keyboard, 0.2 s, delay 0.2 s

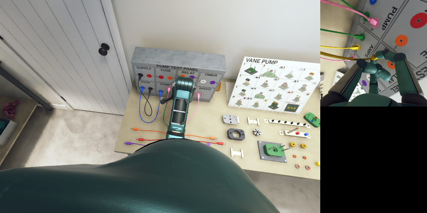R 111 662 487, 13 62 78, 10 -79 61, 20, tips 0 29 104, 12 7 149, -11 6 148. Base. Head 18 61. Camera 1688, 0 87 49, 100 0 0

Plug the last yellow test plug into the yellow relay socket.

> w5 x15
